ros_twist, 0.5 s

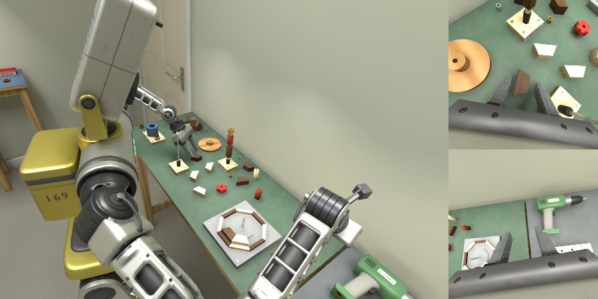R 550 -316 265, 57 24 -79, 39 -92 0, 46. L 354 356 45, 44 -36 -82, -64 -77 0, 46. Base. Camera 134 -601 780, 29 75 -59, 95 -32 7

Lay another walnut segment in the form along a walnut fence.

right_twist: {linear: {x: 0.000, y: 0.000, z: 0.000}, angular: {x: 0.00, y: 0.00, z: 0.00}}
right_gripper: {position: 0.046}
left_twist: {linear: {x: 0.002, y: -0.003, z: -0.009}, angular: {x: -0.02, y: -0.01, z: 0.00}}
left_gripper: {position: 0.046}
cmd_vel: {linear: {x: 0.000, y: 0.000}, angular: {z: 0.000}}
